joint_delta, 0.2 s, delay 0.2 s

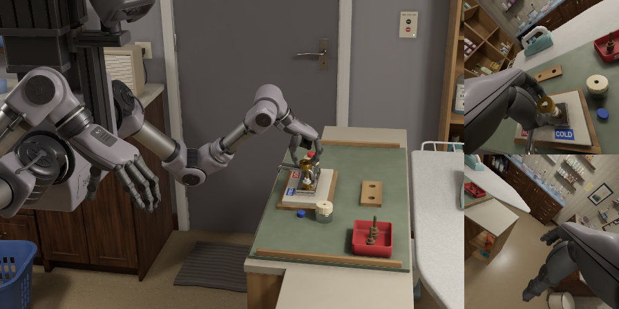R joints 50 96 120 -79 98 -150, 305 -370 417, 0 0 -100, 100 0 0, 96, tips 15 -12 123, 26 105 124, 5 106 125, -16 106 122, -40 102 103. L joints 25 30 112 16 -102 27, 531 437 138, 0 0 -100, -92 -39 0, 30, tips 14 -24 124, 23 -70 125, 5 -67 125, -12 -43 55, -28 -40 51. Torso joints 674. Base. Camera 728 -1313 927, -21 89 -40, 98 21 -4

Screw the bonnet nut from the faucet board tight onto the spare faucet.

L504501490494503503485t503485497i499510498m500505498r500500500l500500500 B500500500
